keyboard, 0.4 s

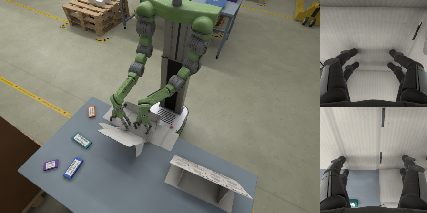R -278 1135 681, -6 99 -11, 89 0 -46, 126, tips 19 -74 146, 18 74 147, -18 76 145, -18 -74 147. L -104 1138 631, -9 99 -15, 88 1 -47, 74, tips 18 45 147, 18 -45 147, -18 -45 147, -18 45 147. Base. Camera 1959, 2 80 59, 100 -2 0

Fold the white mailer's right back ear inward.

R> a6 r29 w9 middle 0 -1 0 L> z15 thumb 1 1 -1
